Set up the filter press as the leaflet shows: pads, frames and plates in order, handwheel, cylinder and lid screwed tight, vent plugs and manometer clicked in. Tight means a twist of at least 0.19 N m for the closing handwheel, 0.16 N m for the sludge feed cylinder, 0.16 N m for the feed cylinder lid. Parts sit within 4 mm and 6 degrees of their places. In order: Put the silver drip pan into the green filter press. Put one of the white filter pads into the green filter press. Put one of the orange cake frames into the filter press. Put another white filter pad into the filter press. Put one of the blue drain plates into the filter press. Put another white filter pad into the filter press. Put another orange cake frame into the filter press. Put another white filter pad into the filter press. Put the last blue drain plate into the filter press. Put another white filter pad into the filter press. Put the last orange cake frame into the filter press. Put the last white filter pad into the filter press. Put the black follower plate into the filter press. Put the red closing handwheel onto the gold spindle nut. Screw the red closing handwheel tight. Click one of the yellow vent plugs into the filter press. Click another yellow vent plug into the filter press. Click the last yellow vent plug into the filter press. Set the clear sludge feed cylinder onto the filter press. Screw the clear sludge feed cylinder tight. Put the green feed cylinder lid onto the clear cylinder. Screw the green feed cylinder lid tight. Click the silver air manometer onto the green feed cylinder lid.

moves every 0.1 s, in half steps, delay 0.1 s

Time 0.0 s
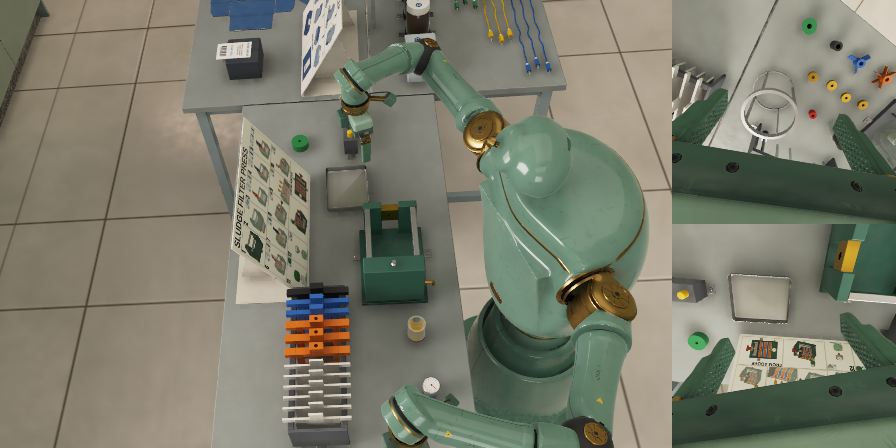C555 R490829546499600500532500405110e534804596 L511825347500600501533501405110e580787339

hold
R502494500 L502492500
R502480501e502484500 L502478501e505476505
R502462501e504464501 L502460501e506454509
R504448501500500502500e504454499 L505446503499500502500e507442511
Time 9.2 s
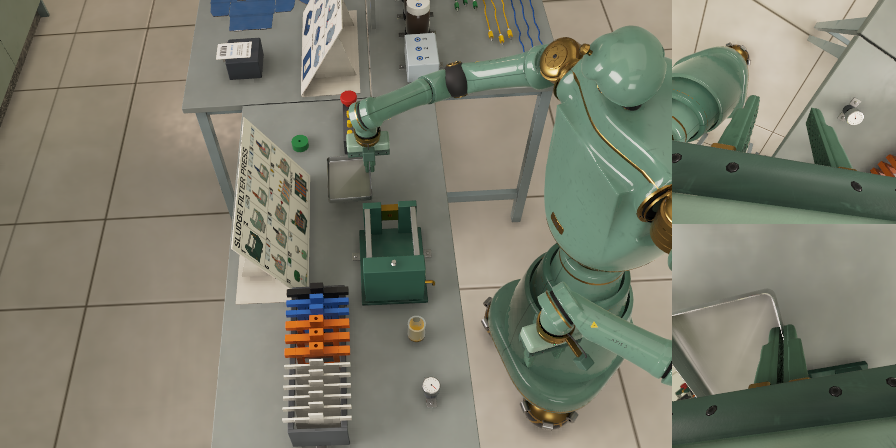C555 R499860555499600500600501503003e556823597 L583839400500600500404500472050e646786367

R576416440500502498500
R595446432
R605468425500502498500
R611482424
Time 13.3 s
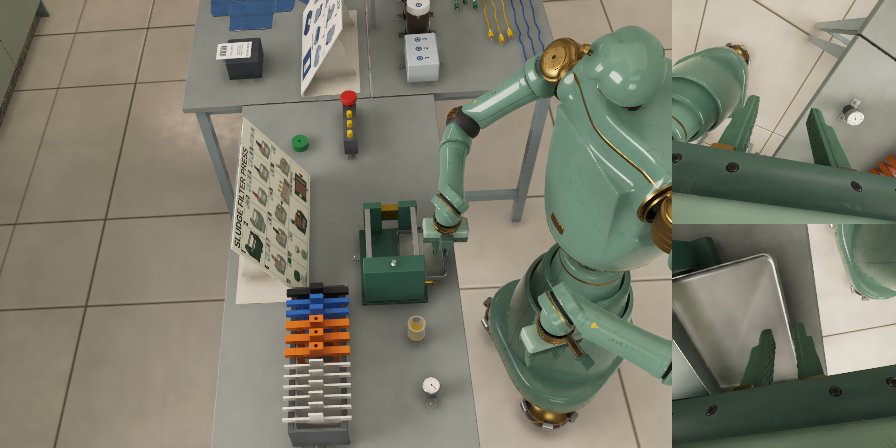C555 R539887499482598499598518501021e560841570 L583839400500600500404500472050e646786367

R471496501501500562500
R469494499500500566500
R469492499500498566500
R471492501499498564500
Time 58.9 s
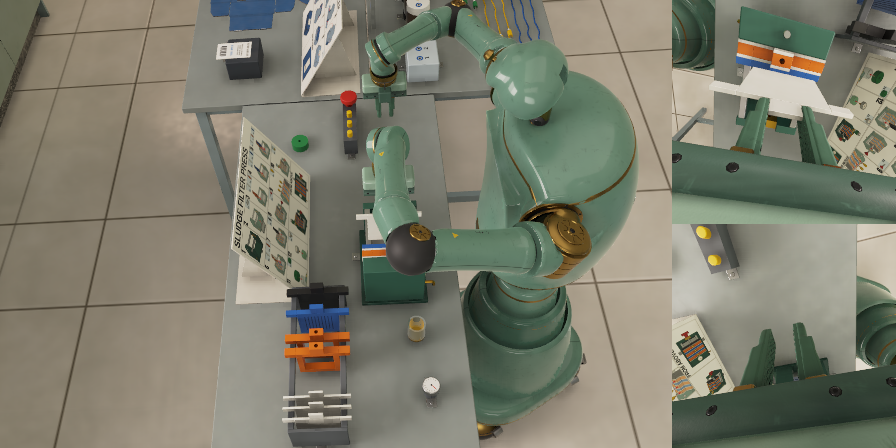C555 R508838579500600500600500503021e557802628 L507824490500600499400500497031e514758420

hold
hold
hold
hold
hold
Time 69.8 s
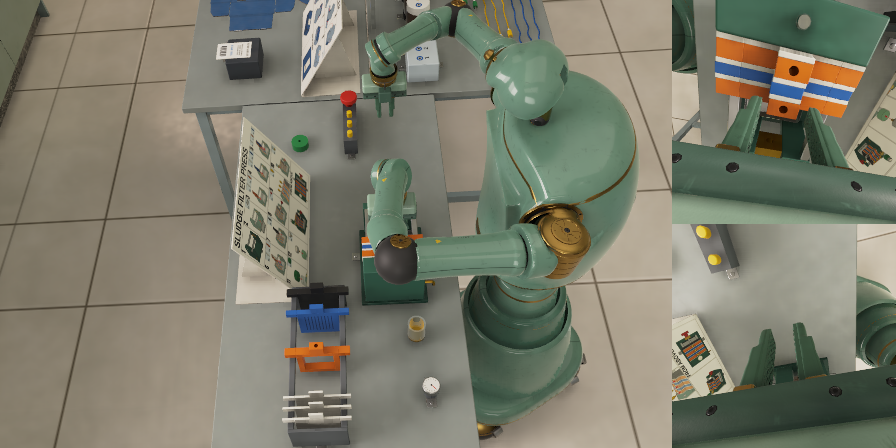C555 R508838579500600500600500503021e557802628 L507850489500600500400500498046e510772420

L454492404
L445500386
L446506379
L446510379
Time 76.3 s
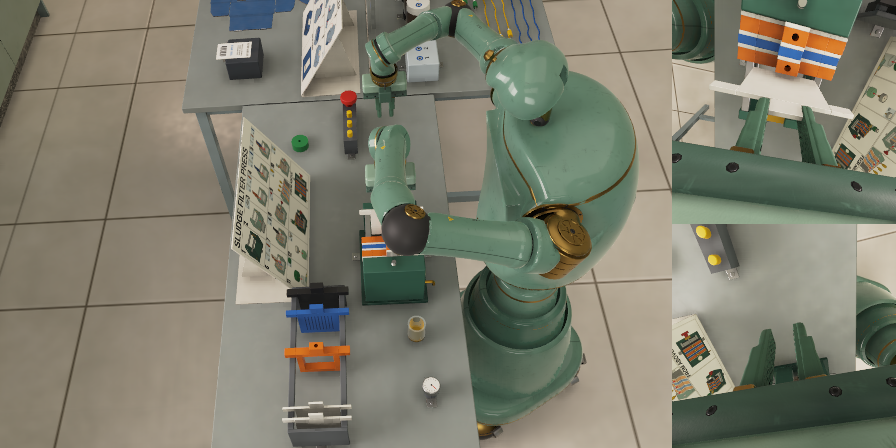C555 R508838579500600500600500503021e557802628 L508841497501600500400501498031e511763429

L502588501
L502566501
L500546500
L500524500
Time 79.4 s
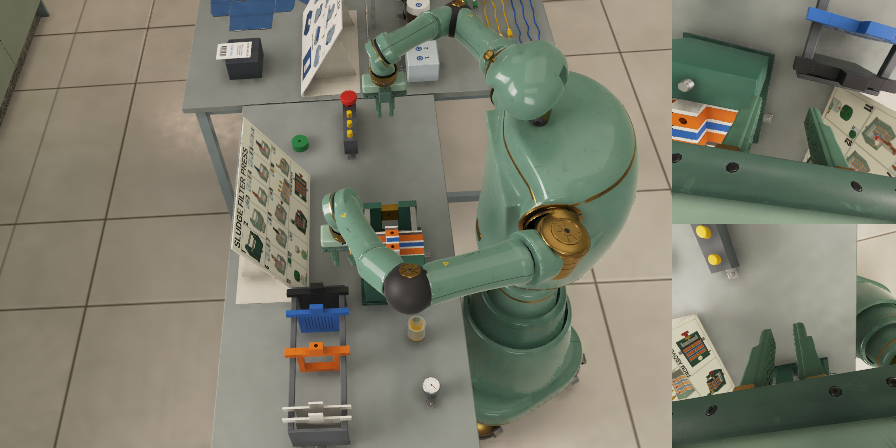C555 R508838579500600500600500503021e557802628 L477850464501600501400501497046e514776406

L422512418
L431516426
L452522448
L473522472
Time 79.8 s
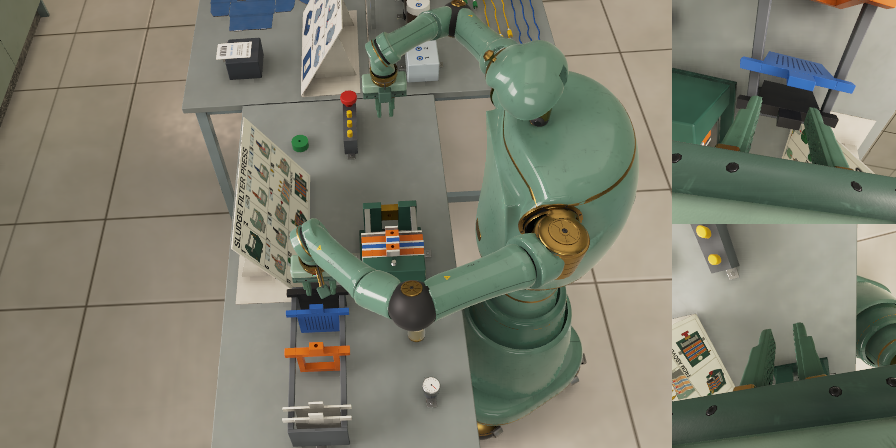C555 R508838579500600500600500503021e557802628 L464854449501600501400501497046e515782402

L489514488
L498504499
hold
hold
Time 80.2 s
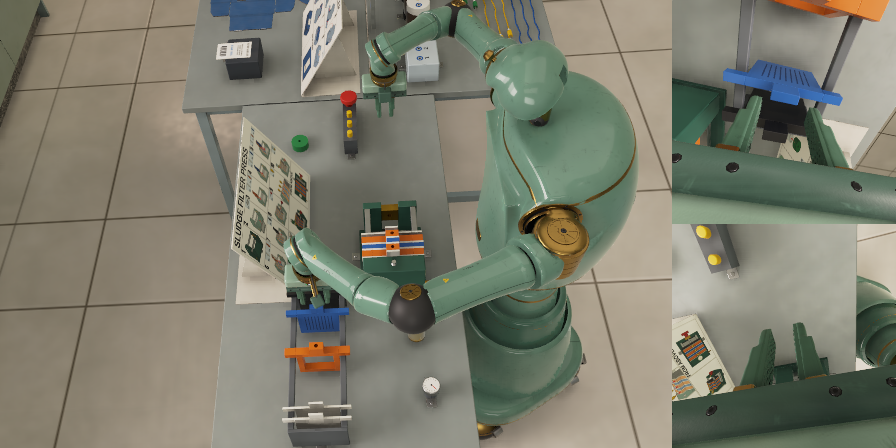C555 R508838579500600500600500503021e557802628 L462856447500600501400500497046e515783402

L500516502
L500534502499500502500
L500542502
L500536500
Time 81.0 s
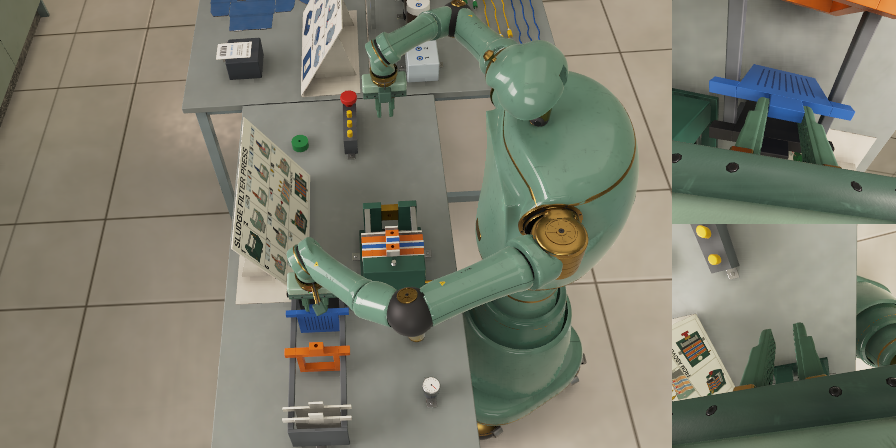C555 R508838579500600500600500503021e557802628 L462866448500600500400500497032e514789404

hold
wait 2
L500478500e500480500
L500452500
L500414500
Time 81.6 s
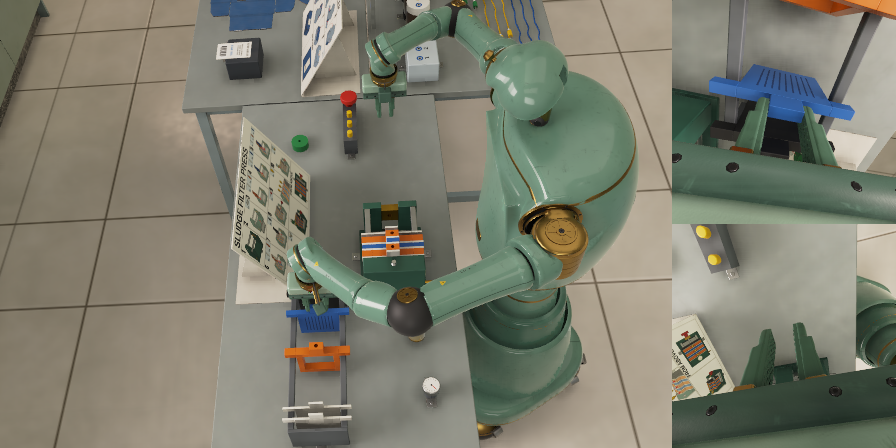C555 R508838579500600500600500503021e557802628 L462861447500600500400500497032e514785403

L502388500
L505376503
L511380512
L528392532
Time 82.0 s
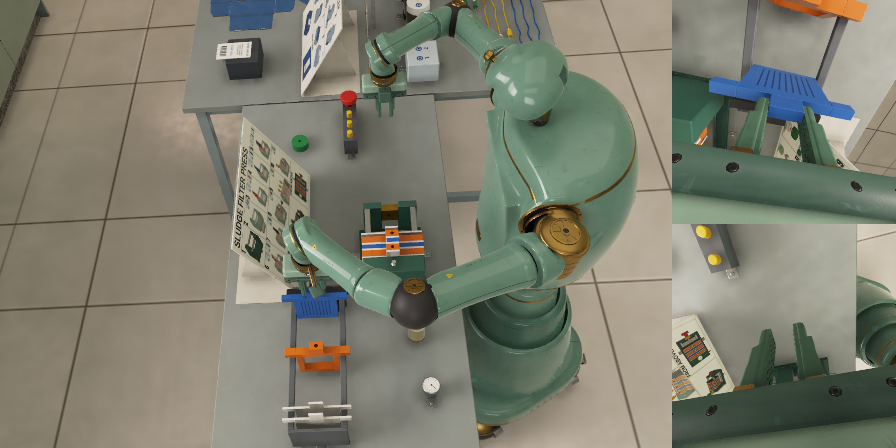C555 R508838579500600500600500503021e557802628 L462840448500600500400500497032e517772402

L548404554e511428518
L567424574498500500500
L579442588
L587464594
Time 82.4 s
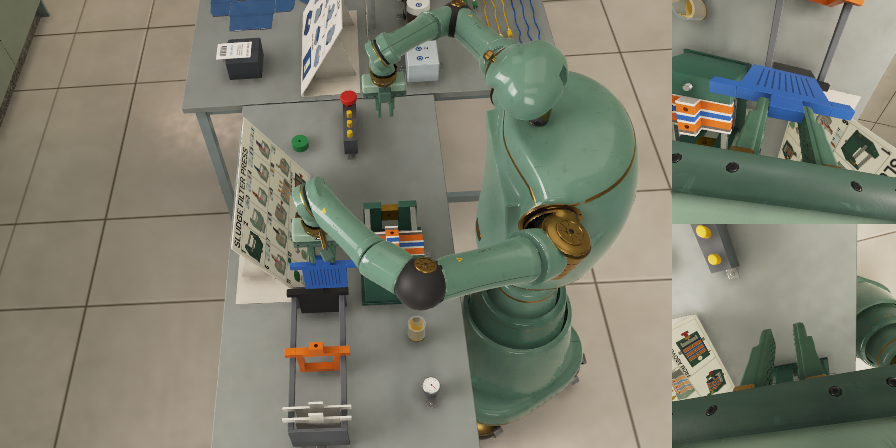C555 R508838579500600500600500503021e557802628 L473822461499600499400499497032e519758406

L590482598
L590498600
L590510600
L587518596
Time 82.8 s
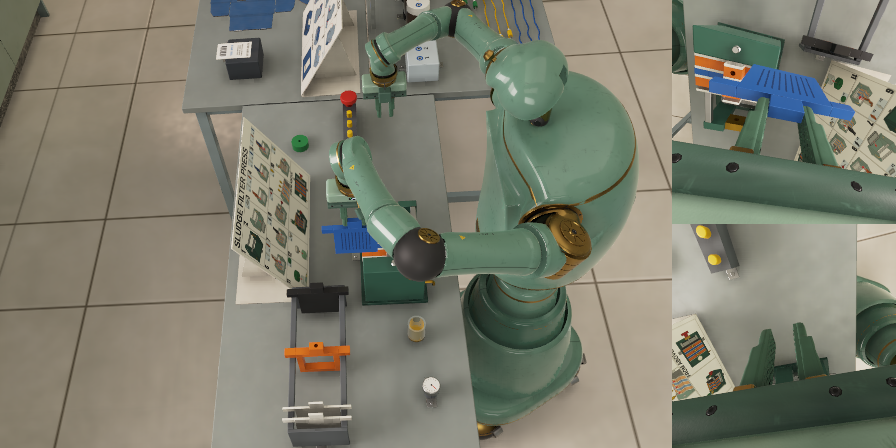C555 R508838579500600501600500503021e557802628 L494819484499600499400499497032e518752418

L581524587
L564520567
L544514545
L522506523
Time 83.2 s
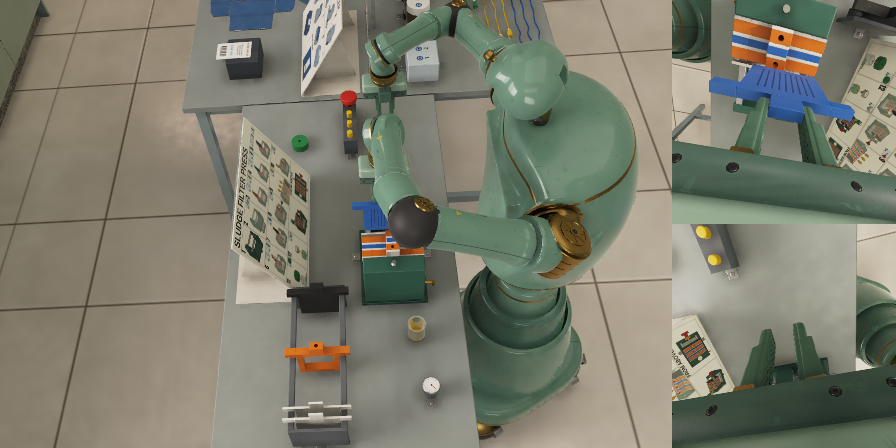C555 R508838579500600500600500503021e557802628 L506823498499600499400499497032e516750430

hold
hold
hold
L500520502
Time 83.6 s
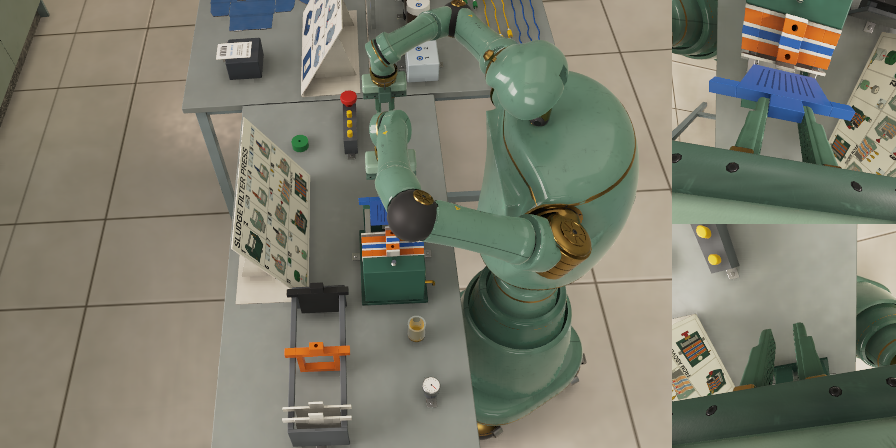C555 R508838579500600500600500503021e557802628 L508824500499600500400499497032e516751431

L501548504501502498500
L503580503
L502602501
L502602500
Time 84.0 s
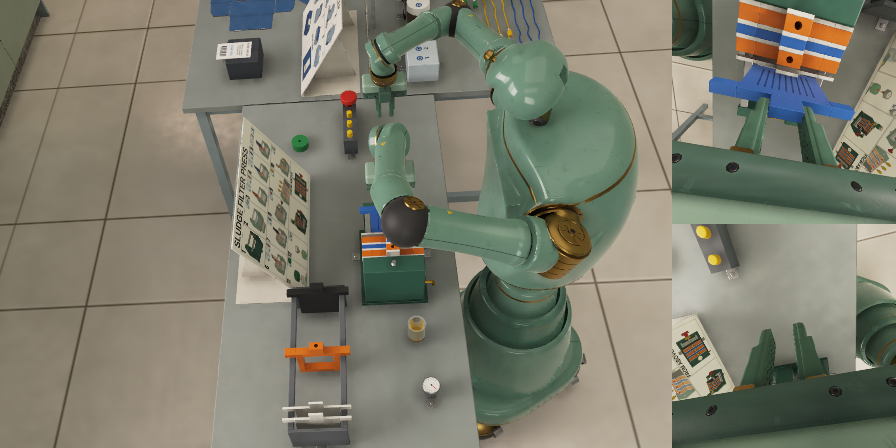C555 R508838579500600500600500503021e557802628 L508840500501600500400501498032e512761433

L502588500e485552514
L502568500e490538511
L501548496
L501526487
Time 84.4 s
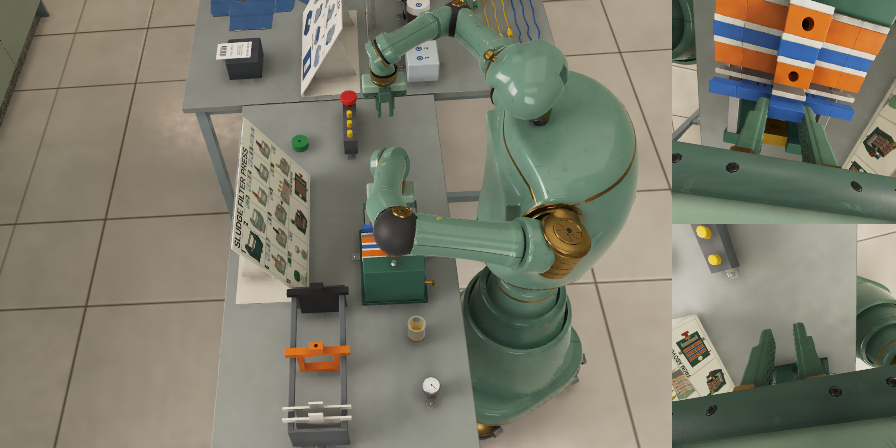C555 R508838579500600500600500503021e557802628 L508856500500600500400500498032e509770435

L502508481
hold
L501500494
hold
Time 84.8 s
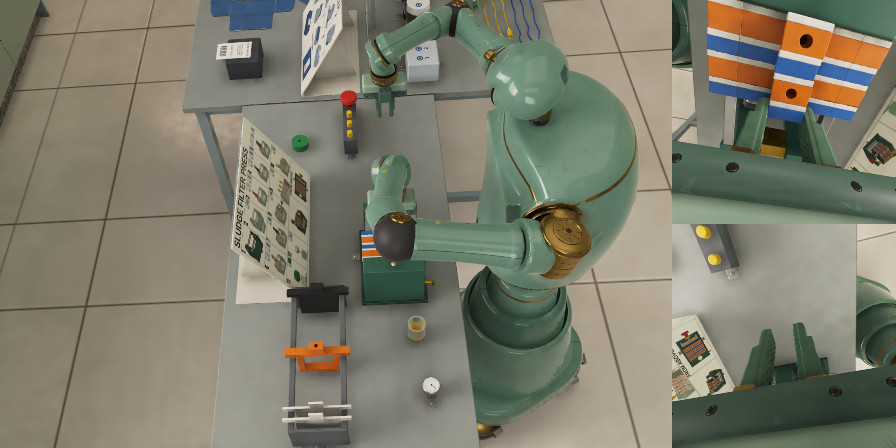C555 R508838579500600500600500503021e557802628 L508857498500600500400500498032e509770433

hold
L502502500500500500515
hold
L502500500
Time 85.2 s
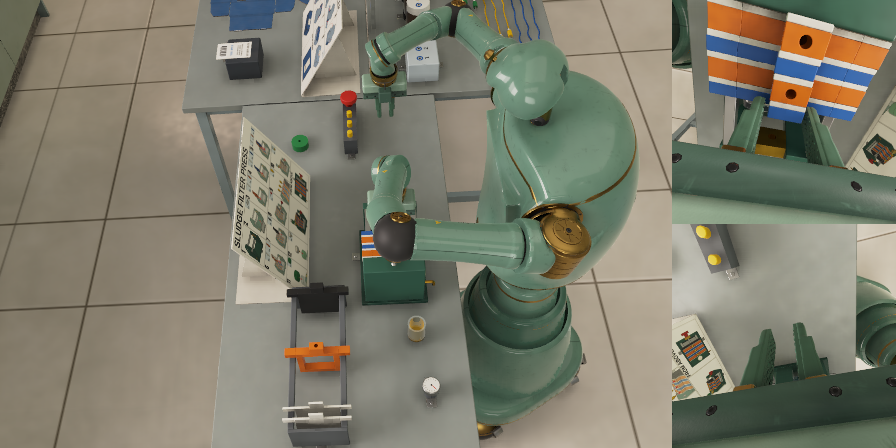C555 R508838579500600500600500503021e557802628 L508857498500600500400500498047e509770433

hold
L500496500
L500480498
L499464496
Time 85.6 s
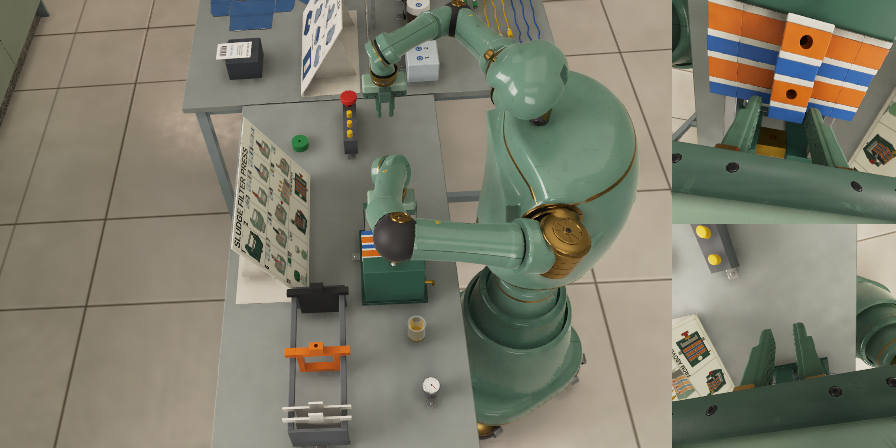C555 R508838579500600500600500503021e557802628 L508855497500600500400500498047e510769433

L495460487
L489468470
L474480434
L460490405
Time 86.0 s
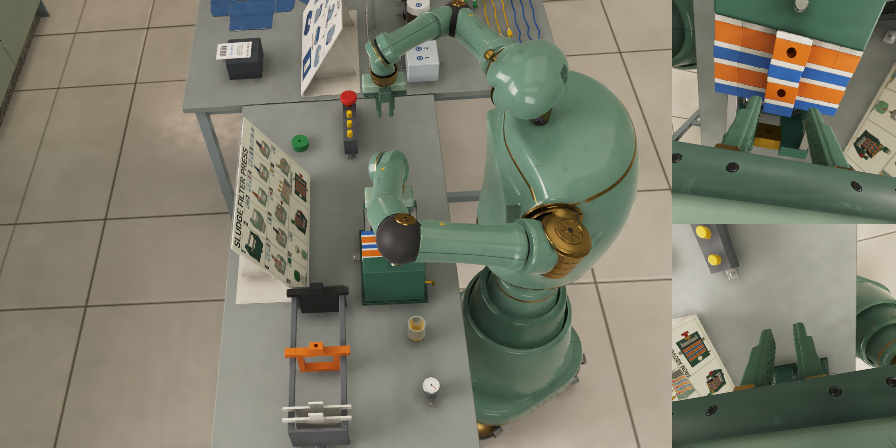C555 R508838579500600500600500503021e557802628 L505849490500600500400500498047e511765425

L454498388
L451504382
L450508380
L450510378
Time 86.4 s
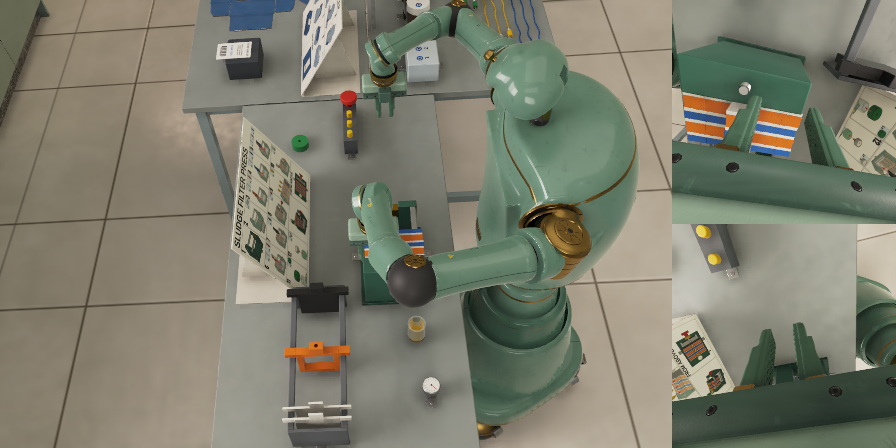C555 R508838579500600500600500503021e557802628 L495849466500600501400500498047e517768402

L450510378
L450510380498498500500
L450510380
L450510380
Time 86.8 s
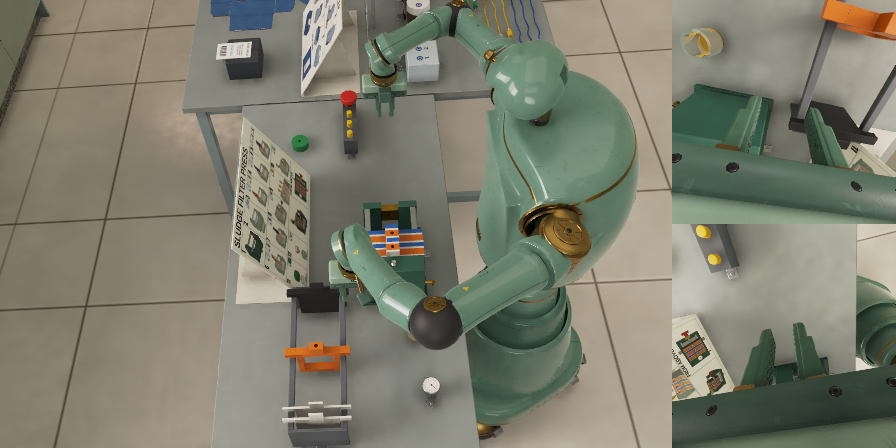C555 R508838579500600500600500503021e557802628 L484852440501600500400501498047e526774386

L450510378
L450510380e527514469
L448508381
L448508381
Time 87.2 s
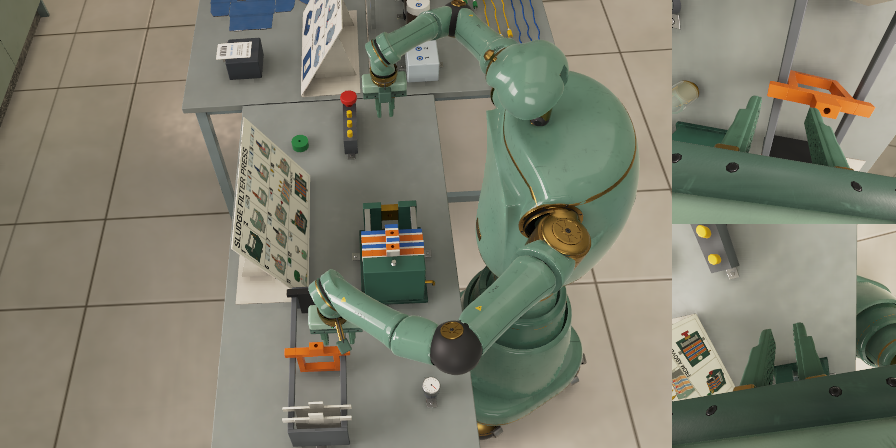C555 R508838579500600500600500503021e557802628 L474854413501600501400501498047e533778378

L451510384
L456508393
L466506418
L475504448
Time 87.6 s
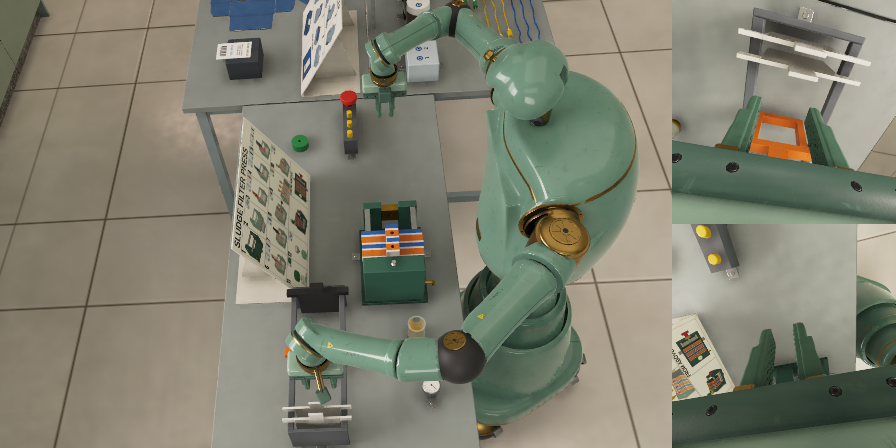C555 R508838579500600500600500503021e557802628 L465856391501600501400501497047e533783378

L486500477
hold
hold
hold
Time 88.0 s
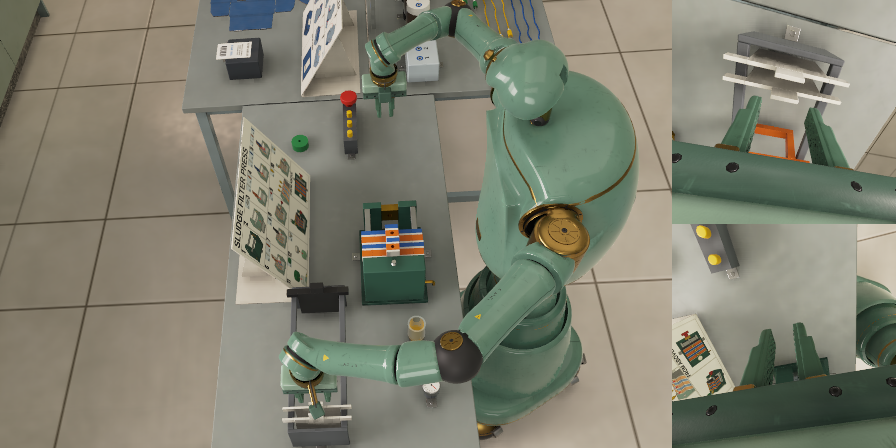C555 R508838579500600500600500503021e557802628 L464856388500600500400500497047e532783378

L500516502
L501534504
L501540504
L500536502
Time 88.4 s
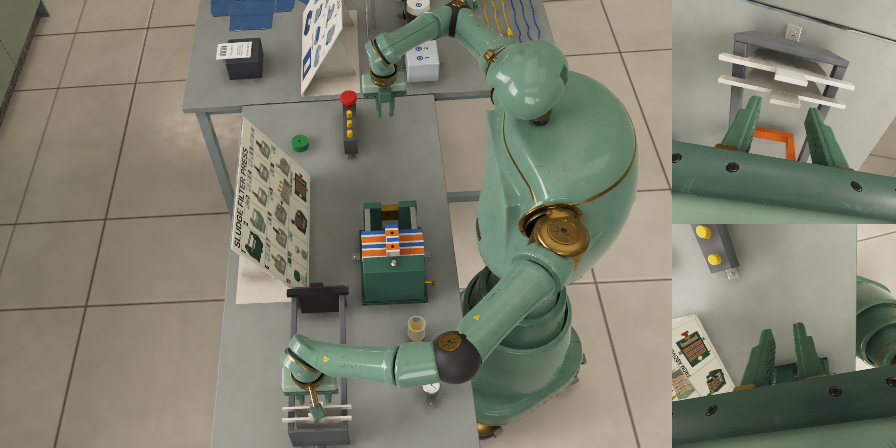C555 R508838579500600500600500503021e557802628 L463862388500600500400500497047e532786379

L500526500
L500514500500500500460
L500504502500500500460e499494502
L500500502500500502468
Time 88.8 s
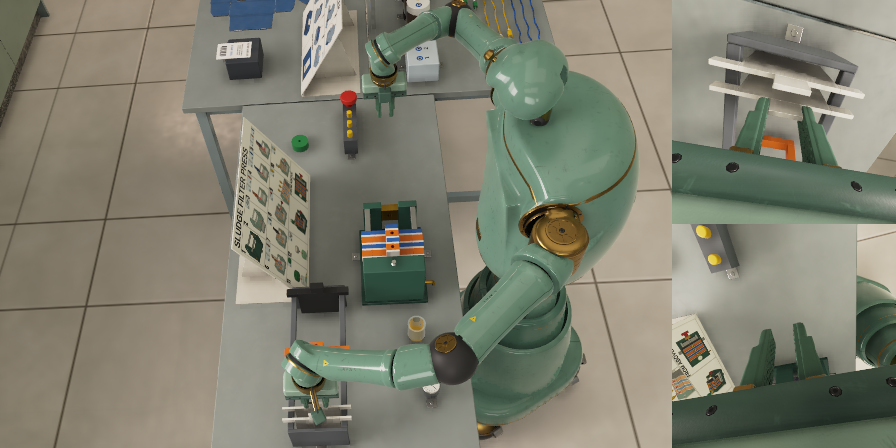C555 R508838579500600500600500503021e557802628 L463866388500600500400500497031e531788380

hold
hold
hold
L500478500
L500452500
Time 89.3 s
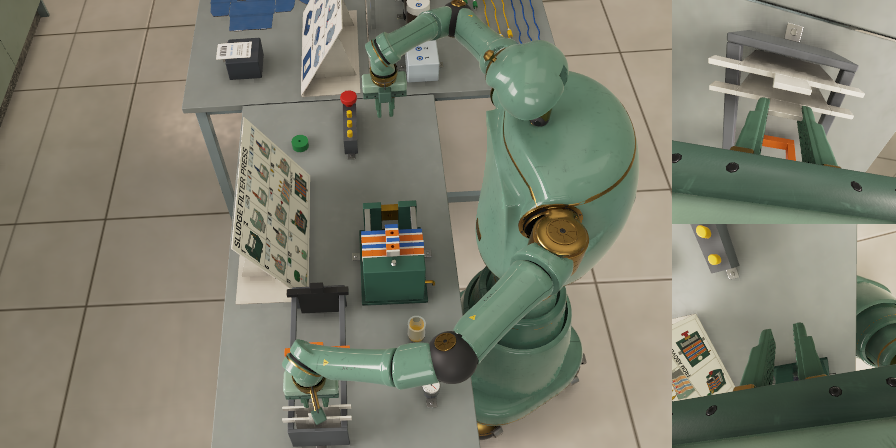C555 R508838579500600500600500503021e557802628 L463864388500600500400500497031e531787379

L502418500
L502394500
L502390501500500498500
L504396509e505448503
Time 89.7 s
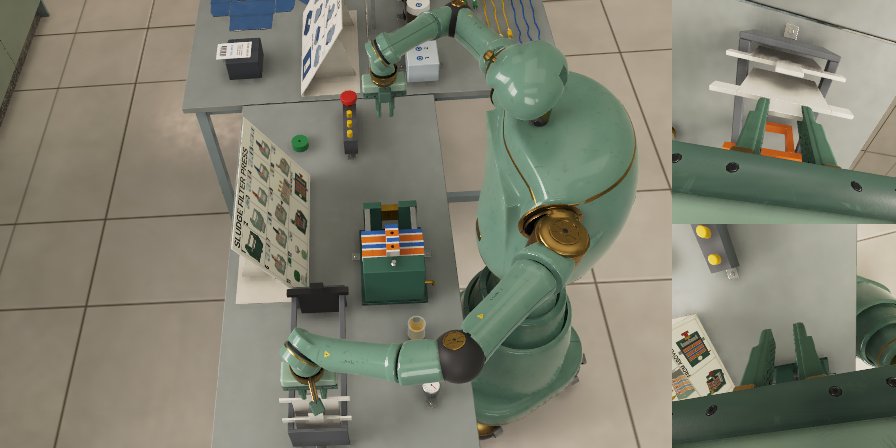C555 R508838579500600500600500503021e557802628 L464844389499600500400499497031e534778377

L514408534
L525418562
L538434588
L544444605
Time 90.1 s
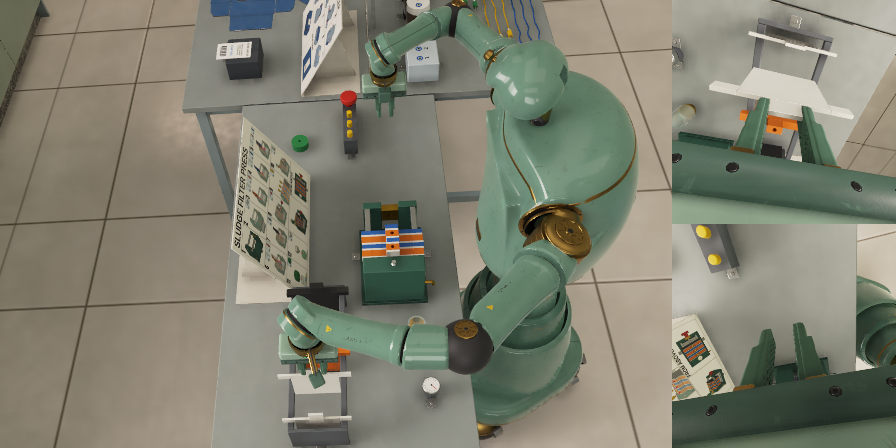C555 R508838579500600500600500503021e557802628 L467829398499600500400499497031e536768377

L546456612
L547466616e492458525
L550474620
L550482622
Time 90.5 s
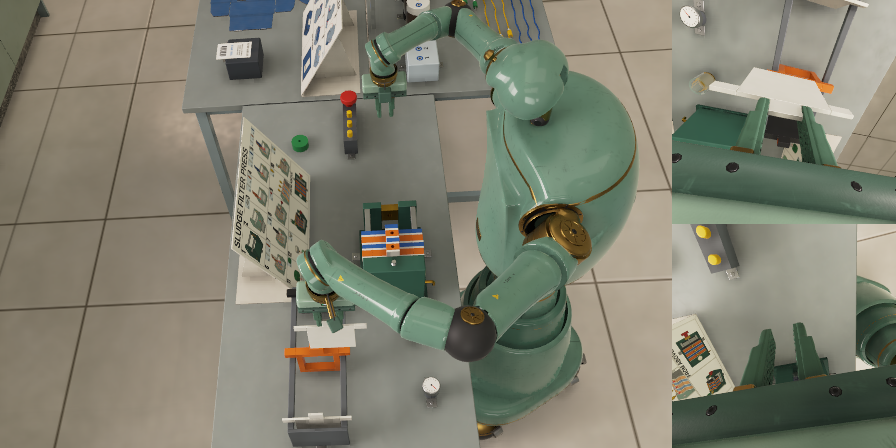C555 R508838579500600500600500503021e557802628 L476820422500600500400500497031e535760382

L551490624
L550496622
L550500622
L551502624
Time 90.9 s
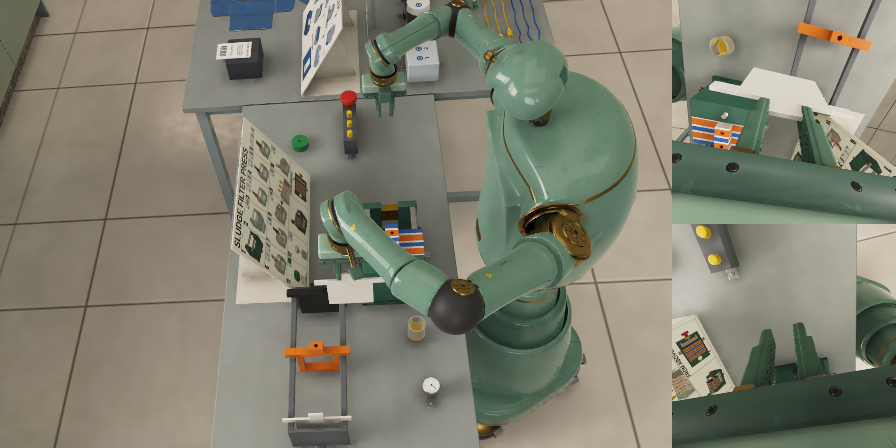C555 R508838579500600501600500503021e557802628 L486818447500600499400500497031e529753393

L551506624e466470582
L550510622
L550514622
L550516622
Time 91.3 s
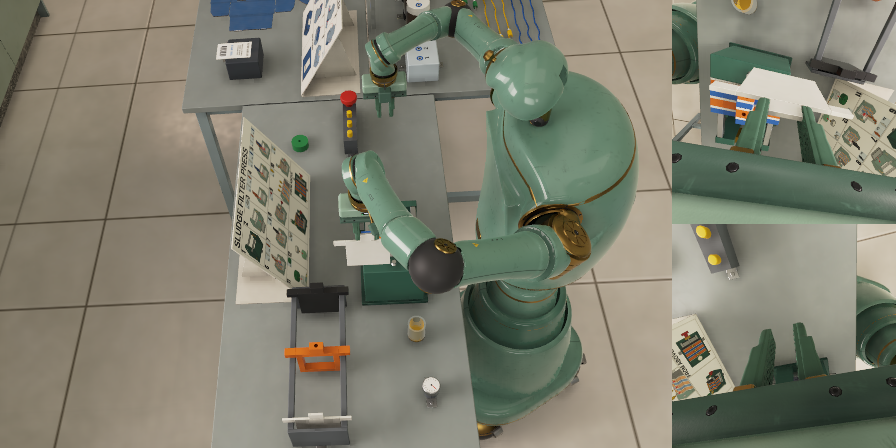C555 R508838579500600501600500503021e557802628 L498820476500600499400500497031e522748411

L547516616
L545516608
L537514584
L524510556
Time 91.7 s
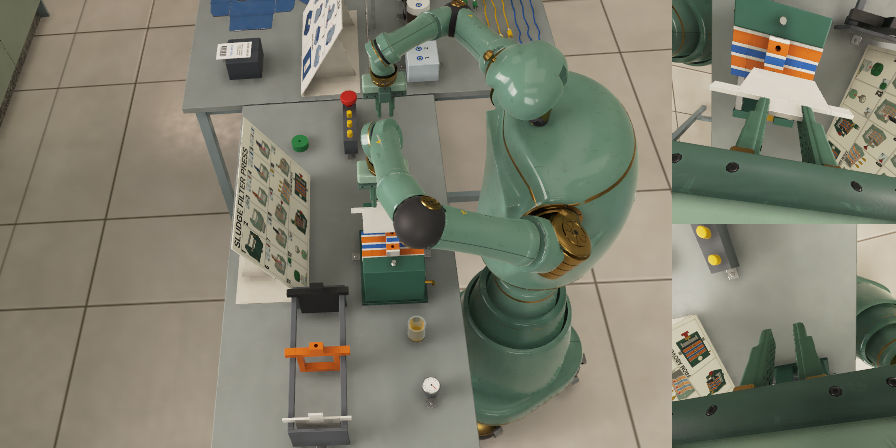C555 R508838579500600501600500503021e557802628 L506823498500600499400500497031e518747431

L513504528
hold
hold
hold
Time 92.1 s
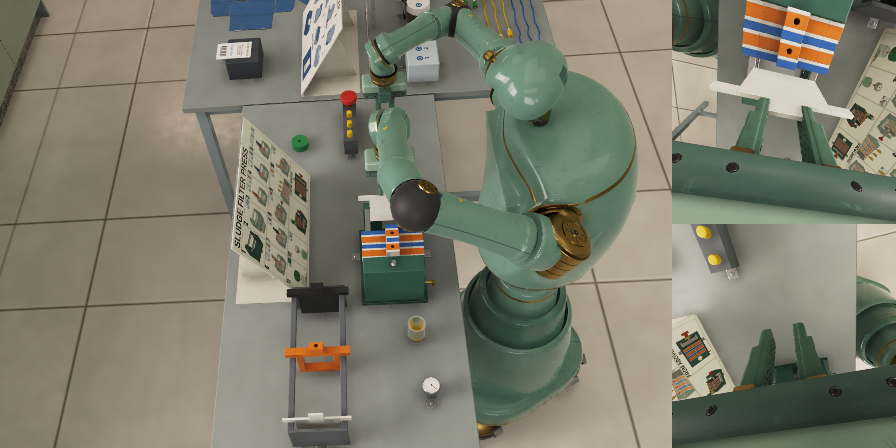C555 R508838579500600500600500503021e557802628 L508824502500600500400500497031e518748434

L501522498
L501550496500500498500
L501584496e478544511
L502606500e476554518
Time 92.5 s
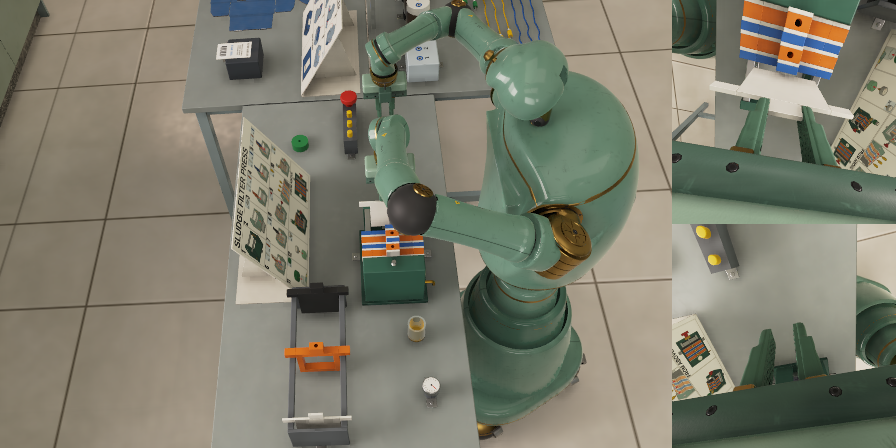C555 R508838579500600500600500503021e557802628 L508834501501600499400501497031e515753435

L502606501
L502590500
L502566500
L502546500
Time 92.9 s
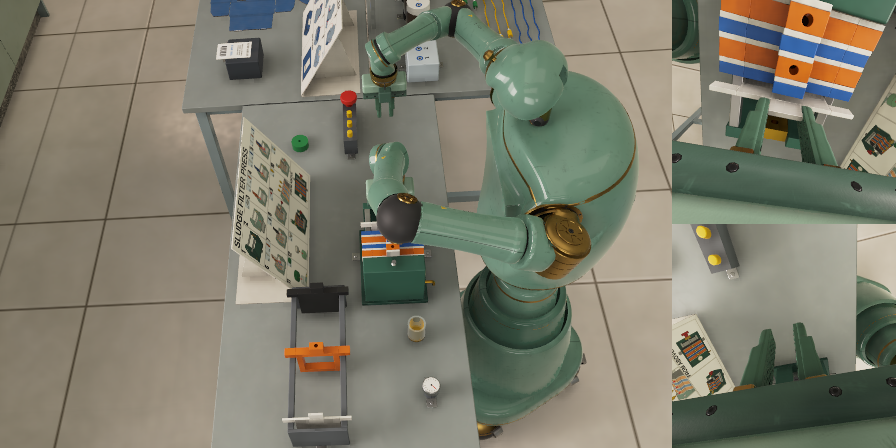C555 R508838579500600500600500503021e557802628 L508855501501600499400501497031e511765439

L500524500
hold
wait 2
L500500500
hold
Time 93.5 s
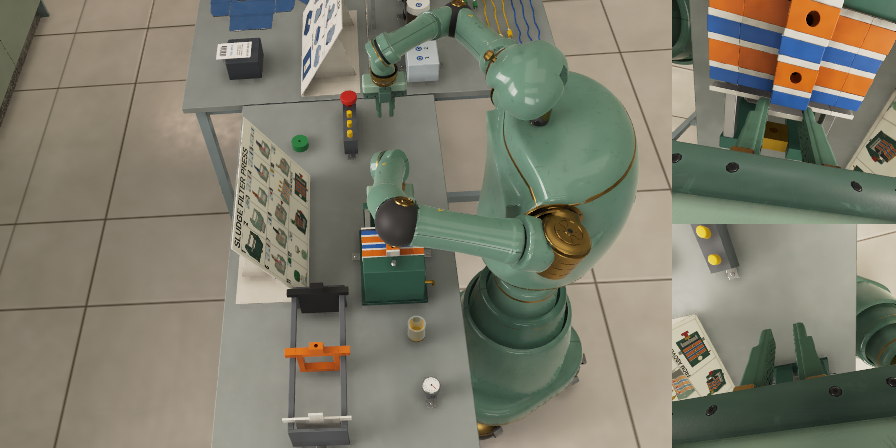C555 R508838579500600500600500503021e557802628 L508857501501600499400501497031e510766439

hold
hold
hold
hold
hold
hold
L500500500500500500515
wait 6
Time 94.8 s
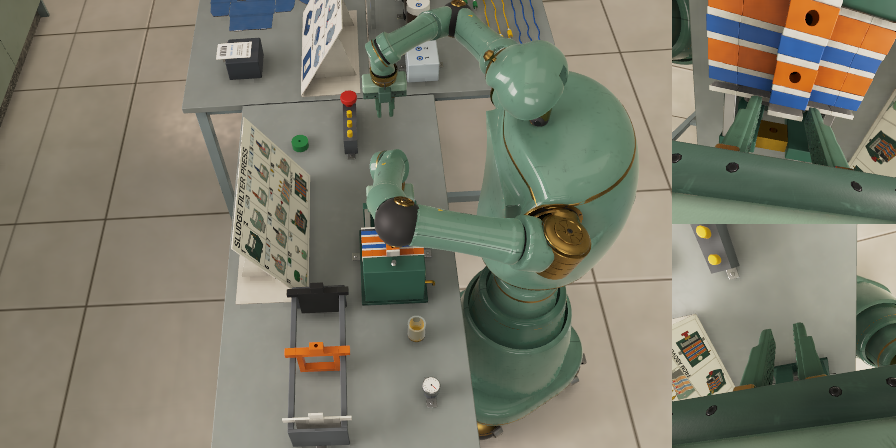C555 R508838579500600500600500503021e557802628 L508857501501600499400501497046e510766439

L502498500
L502494500
L502478500
L499464496
L492460483
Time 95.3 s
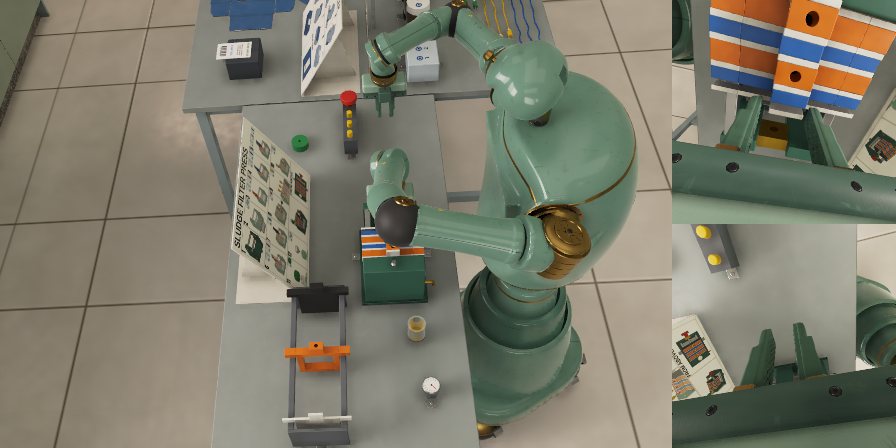C555 R508838579500600500600500503021e557802628 L508854501501600499400501497046e511764438

L481468463
L461478431
L444490405
L438500389500500500500
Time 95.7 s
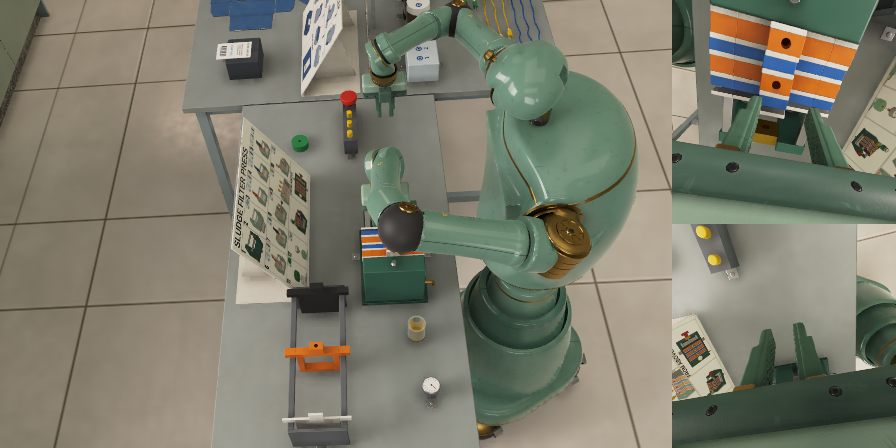C555 R508838579500600500600500503021e557802628 L500848488501600500400501497046e512762424

L435506386
L435506384500500502500
L435506384
L435508384
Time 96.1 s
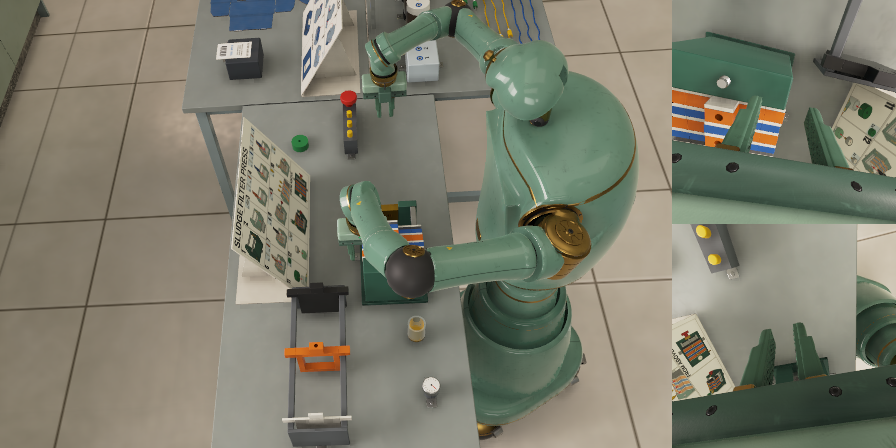C555 R508838579500600500600500503021e557802628 L488849466500600501400500497046e517767404

L433508387e525518442
L433508387
L434508388
L436512390
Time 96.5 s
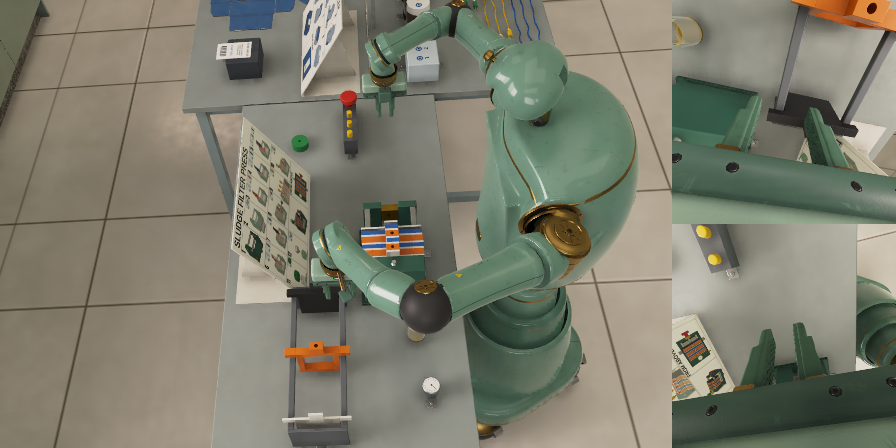C555 R508838579500600500600500503021e557802628 L474851441501600501400501497046e522772392

L443516401
L458520428
L473522457
L488512482
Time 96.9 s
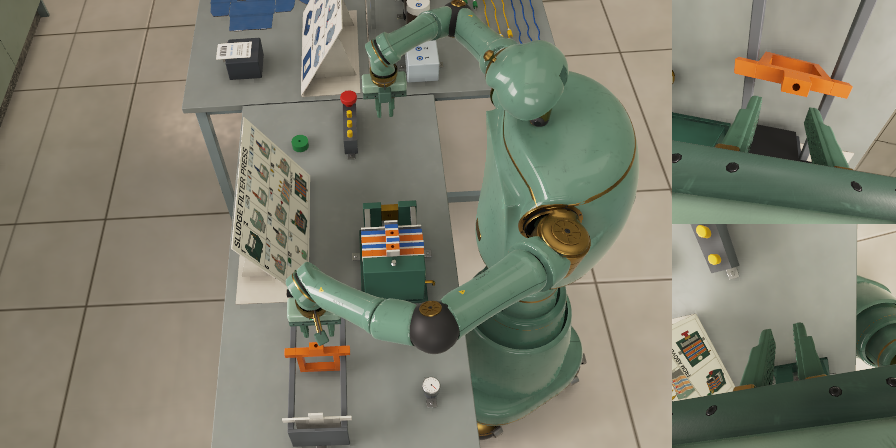C555 R508838579500600500600500503021e557802628 L463856422501600501400501497046e523778389

hold
hold
hold
L500518502
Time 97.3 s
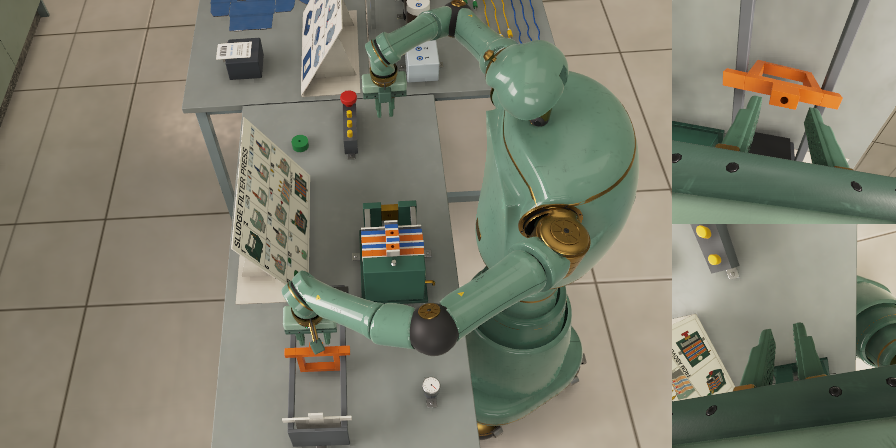C555 R508838579500600500600500503021e557802628 L463856421500600501400500497046e523779389

L500536502500500502500
L500540502
L502536500e495512505
L500524500
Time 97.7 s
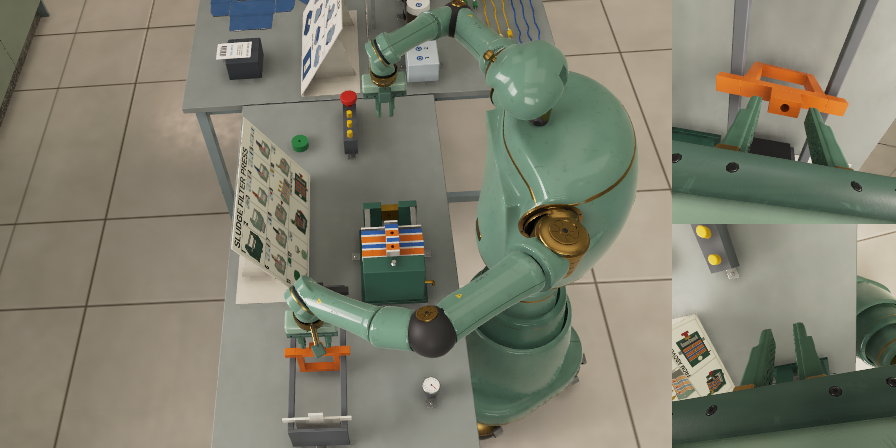C555 R508838579500600500600500503021e557802628 L463863421500600501400500497046e522782390

L500512502500500500460
L502504501500500500460
L502502500500500500460
hold
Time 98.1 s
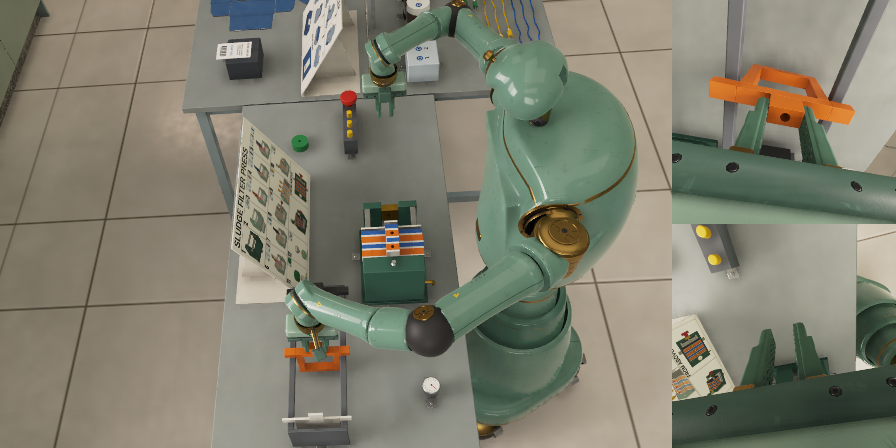C555 R508838579500600500600500503021e557802628 L463866421500600501400500497032e522783391

hold
hold
L500480500
L500452500
L500416500
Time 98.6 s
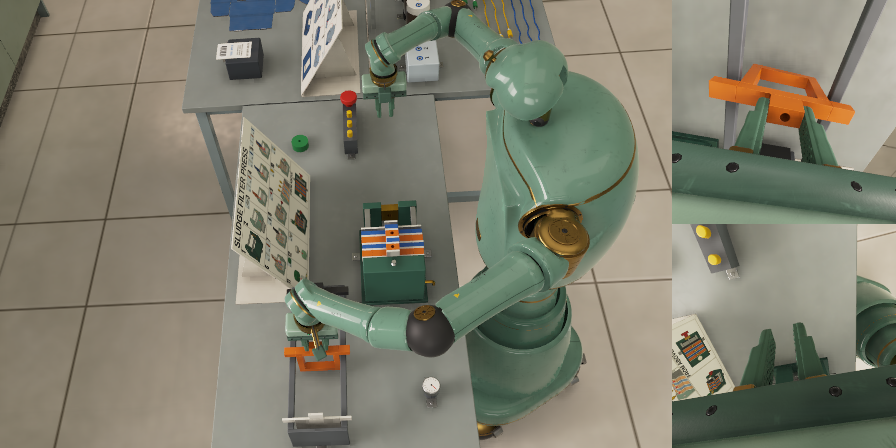C555 R508838579500600500600500503021e557802628 L463859421500600501400500497032e522781390

L502392500
L503386503
Re500500500 L507390511e513440501
L518400533e511438510
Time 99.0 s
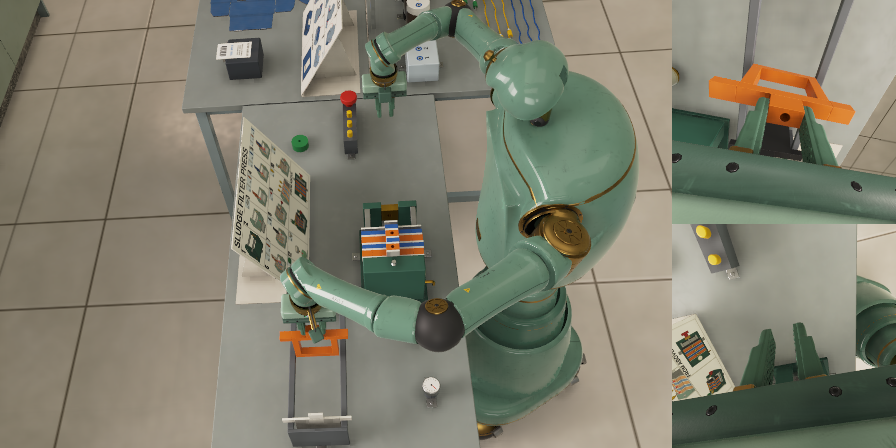C555 R508838579500600500600500503021e557802628 L464836423499600501400499497032e525769388

L533412558
L547428583
L557440597
L561456607
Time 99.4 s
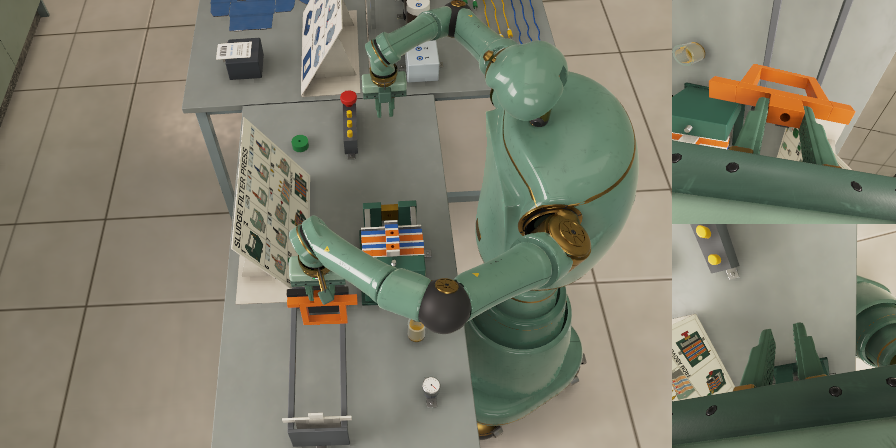C555 R508838579500600500600500503021e557802628 L473822441499600501400499497032e527758392

L562468612
L565480614e489456556
L565490614500500500500
L565498614
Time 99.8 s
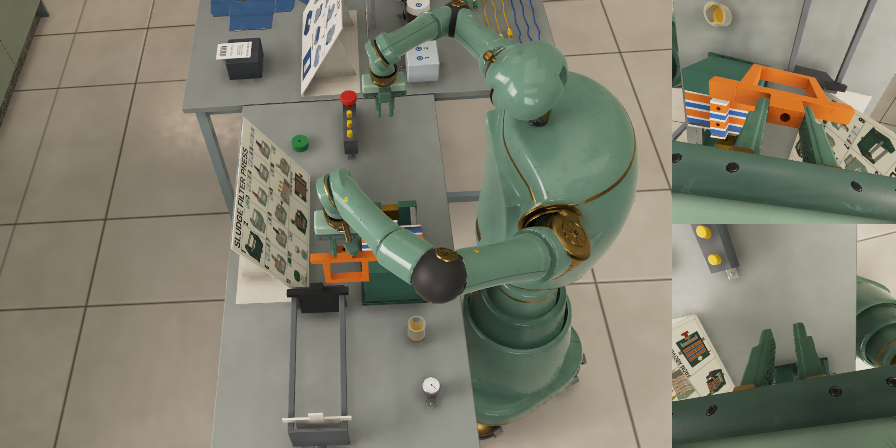C555 R508838579500600501600500503021e557802628 L486818465499600500400499497032e525749404

L565506614
L565512616
L565516614
L562518611
